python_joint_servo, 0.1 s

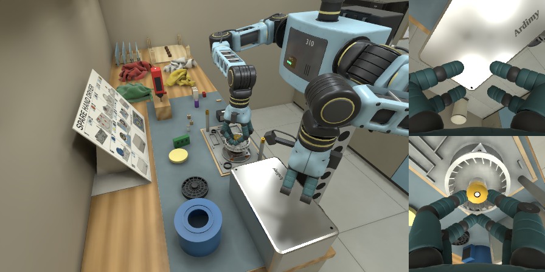R joints 84 -1 -90 85 -99 85 128, 403 120 958, 6 8 -100, -76 65 1, 20, tips 18 -18 131, 19 19 131, -19 6 126, -19 -6 126. L joints 120 91 -110 115 -86 99 -114, 383 415 1043, 0 -1 -100, -74 -67 0, 28, tips 19 22 110, 19 -22 109, -19 -22 109, -19 22 109. Torso joints 723. Base. Camera 655 659 1440, -20 -76 -62, -96 28 -3
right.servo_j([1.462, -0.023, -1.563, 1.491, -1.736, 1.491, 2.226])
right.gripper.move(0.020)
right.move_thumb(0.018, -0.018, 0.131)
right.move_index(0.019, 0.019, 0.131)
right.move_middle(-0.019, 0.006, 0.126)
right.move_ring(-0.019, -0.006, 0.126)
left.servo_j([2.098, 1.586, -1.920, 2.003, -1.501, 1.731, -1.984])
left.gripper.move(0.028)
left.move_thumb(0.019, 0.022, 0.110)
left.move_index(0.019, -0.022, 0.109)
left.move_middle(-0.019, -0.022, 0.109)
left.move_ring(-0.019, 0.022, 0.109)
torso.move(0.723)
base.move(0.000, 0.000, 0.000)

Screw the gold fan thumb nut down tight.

right.servo_j([1.461, -0.021, -1.563, 1.496, -1.734, 1.492, 2.228])
right.gripper.move(0.025)
right.move_thumb(0.018, -0.021, 0.130)
right.move_index(0.019, 0.022, 0.130)
right.move_middle(-0.019, 0.009, 0.126)
right.move_ring(-0.019, -0.009, 0.126)
left.move_thumb(0.019, 0.023, 0.109)
left.move_index(0.019, -0.023, 0.109)
left.move_middle(-0.019, -0.022, 0.108)
left.move_ring(-0.019, 0.022, 0.108)
